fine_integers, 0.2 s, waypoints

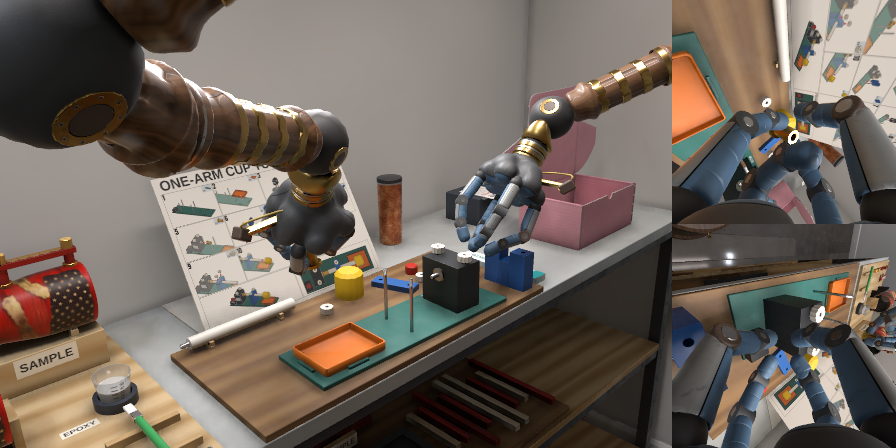R 506 -159 120, 4 71 -71, 74 46 50, 30, tips 0 -25 179, 25 0 179, 0 25 179, -25 0 179. L 607 157 153, 55 -29 -78, 73 62 28, 0, tips 0 30 179, 9 3 178, 0 26 114, -23 -10 179. Base. Camera -145 686 515, 74 -59 -32, -63 -77 -5
50611,-15947,12002,-10940,-24360,-10346,3032,0,-2506,17863,2523,25,17890,30,2486,17881,-2487,18,17907,60657,15702,15319,11345,21933,-104,0,0,3016,17886,875,320,17751,-16,2584,11364,-2256,-1021,17939,0,0,0

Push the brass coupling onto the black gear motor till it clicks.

50607,-15966,11998,-10940,-24357,-10350,3018,0,-2496,17863,2509,37,17893,42,2472,17883,-2552,-56,17910,62055,18028,11448,12972,20989,2535,0,0,3003,17882,73,133,17304,-18,2587,11341,-1484,-836,17586,-10,0,-1
